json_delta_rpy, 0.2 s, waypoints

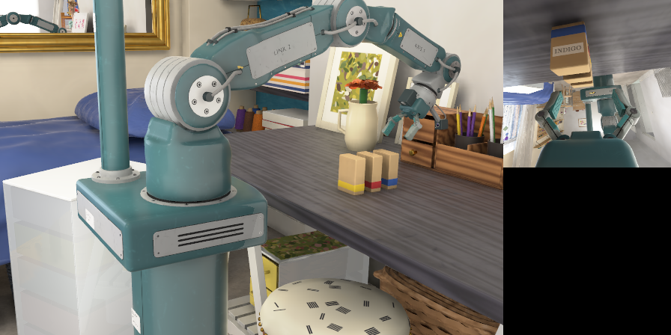R 580 78 870, -64 2 -77, -9 -99 5, 70. Base. Camera -381 -885 1126, 50 83 -25, 86 -51 1

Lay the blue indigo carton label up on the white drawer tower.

{"arm": {"position": {"x": 14.7, "y": 10.5, "z": -8.4}, "rotation": {"roll": 1.5, "pitch": -2.1, "yaw": 2.0}}, "base": {"forward": -0.3, "left": 0.4, "turn_left": 0.0}}
